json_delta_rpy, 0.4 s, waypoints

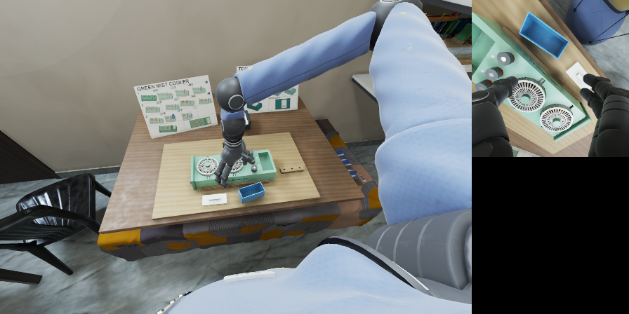R 558 -156 950, 0 0 -100, -53 85 0, 122, tips 0 -73 176, 15 71 178, -15 71 178. Base. Head -18 50. Camera 130 -30 1580, 61 -19 -77, -30 -95 0

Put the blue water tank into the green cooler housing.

{"arm": {"position": {"x": -58.5, "y": -53.2, "z": -19.9}, "rotation": {"roll": 0.1, "pitch": 0.1, "yaw": -27.4}, "thumb": {"thumb_x": 0.0, "thumb_y": -0.4, "thumb_z": -0.1}, "index": {"index_x": 0.0, "index_y": 0.6, "index_z": -0.2}, "middle": {"middle_x": 0.0, "middle_y": 0.1, "middle_z": -0.2}}, "base": {"forward": 0.0, "left": 0.1, "turn_left": 0.0}, "head": {"pan": -0.1, "tilt": 0.0}}
